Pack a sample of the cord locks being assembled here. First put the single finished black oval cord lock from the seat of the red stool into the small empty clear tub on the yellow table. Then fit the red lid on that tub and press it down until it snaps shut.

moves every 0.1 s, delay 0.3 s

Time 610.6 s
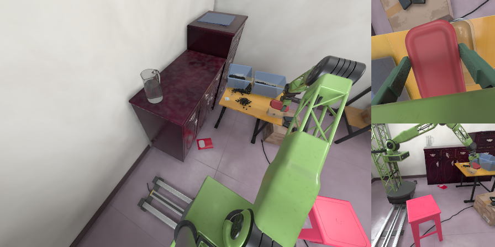C555 R722711445534592517467529410091e650576362

hold
R498500495
R496501488
R495502483500500501500
R494506482
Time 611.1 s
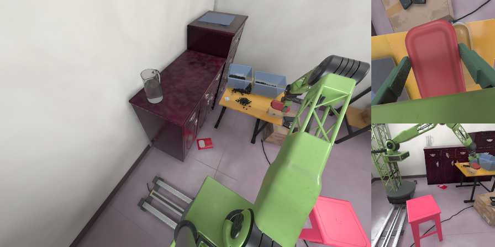C555 R722711444534592518468529410091e651575362

R495509488499500501500
R497511495
R499513499
R499511501
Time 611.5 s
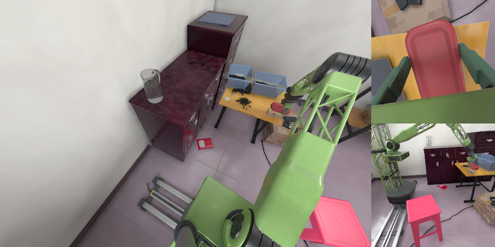C555 R720712438533593518467529410091e651572360

R498507503
R498503504500500499500
R497501505498500498500
R497503505496500497500
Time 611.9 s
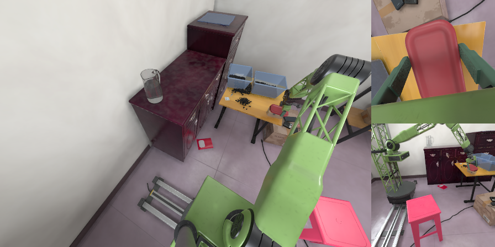C555 R719717437533593517467528410091e652574361

R497503505495500497500
R498502504494500497500
R499503503493500498500
R499504503493500498500
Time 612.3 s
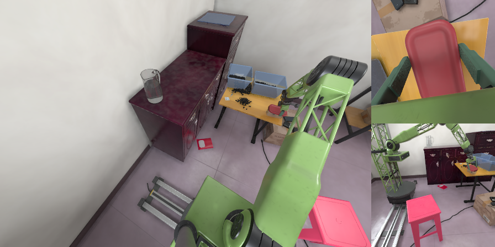C555 R718718439536592513468526409091e649578364

R499505503493500498500
R499504502494500499500
hold
hold
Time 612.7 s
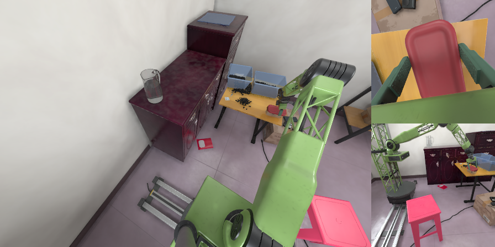C555 R718720440539592504469517406091e647583368

R500501500500500500500
hold
R500502500
R500505500
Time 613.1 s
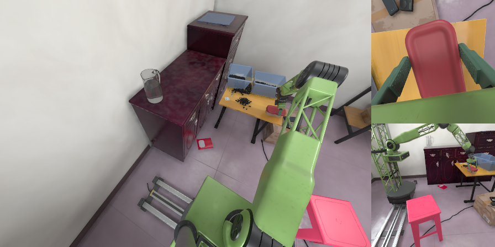C555 R717720441539592500469513406091e646584369

R500509500
R500513500
R500516499
R500517498
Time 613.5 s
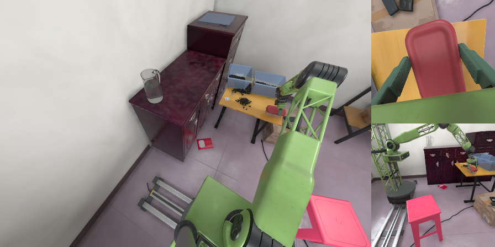C555 R718721441540592500469513406092e646585369

R500517498
hold
hold
hold
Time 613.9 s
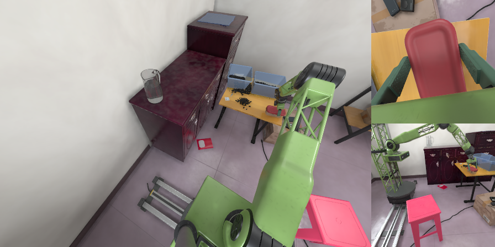C555 R718722441541591501469515406092e647586370

R499508497
R499502497
R499498498
R500494499
R501491500
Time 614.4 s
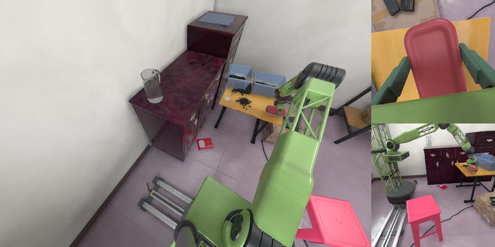C555 R718723441541591501469515406091e646586370

R500492500
R500497500
hold
hold
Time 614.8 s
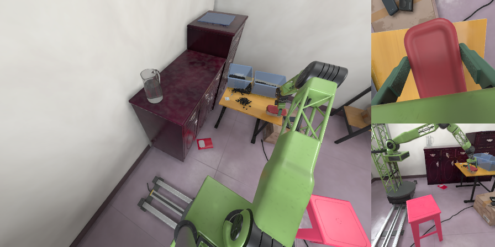C555 R718720441539592500469513406091e646584369

hold
R500503500
R500506500
R500507500
R500505500500500500512
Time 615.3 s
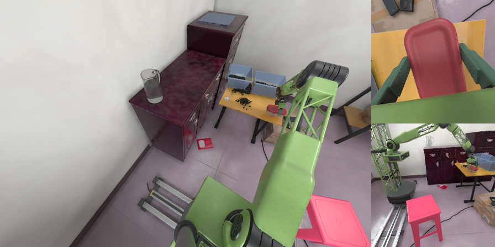C555 R718720441539592500469513406091e646584369

R500503500
hold
hold
hold
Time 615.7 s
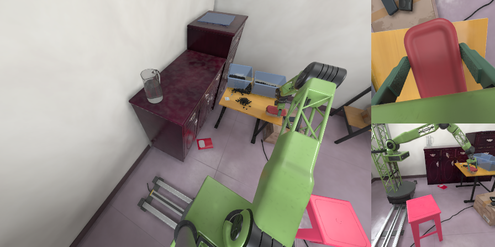C555 R718722441539592500469513406099e647586369

hold
R498492500
R496482500
R493469500
R492462500
R491456500
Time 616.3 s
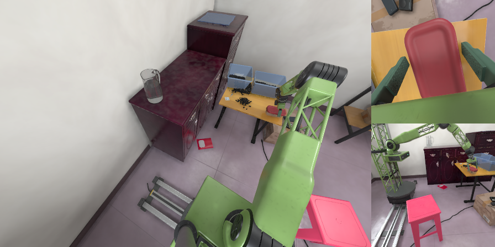C555 R717720440539592500469513406104e646585369

R492460500
R493469500
R495480500
R498491500
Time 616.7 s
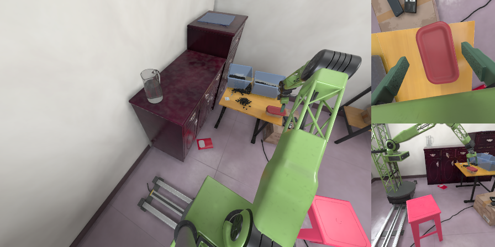C555 R713703440540592500469513406104e642572366

hold
hold
hold
hold
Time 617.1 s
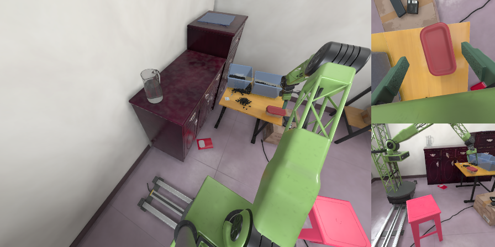C555 R712695440539592500469513406104e640564364

hold
hold
hold
hold
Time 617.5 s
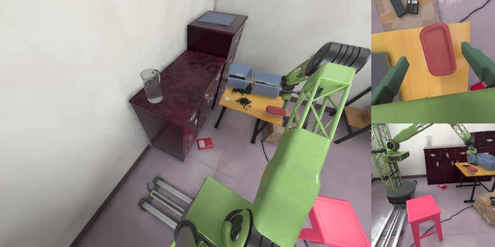C555 R712696440539592500469513406104e640564364

hold
hold
hold
hold
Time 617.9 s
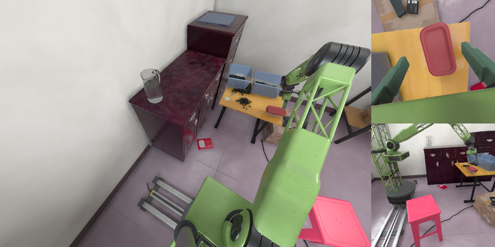C555 R712696440539592500469513406104e640565364

done
